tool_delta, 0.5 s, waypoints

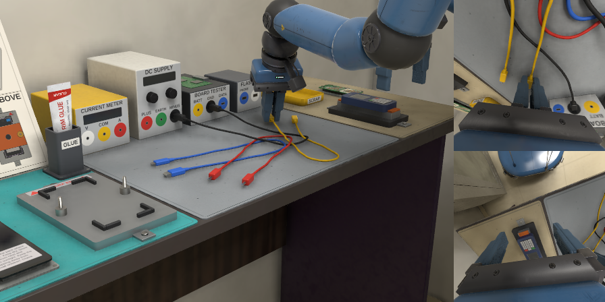R 351 298 1271, 0 100 0, -83 0 -56, 94. L 92 375 1299, -7 94 35, -98 0 -19, 11. Base. Camera 400, 0 33 94, 100 0 0

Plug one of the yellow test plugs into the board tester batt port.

R500500500 L490541454491500477489
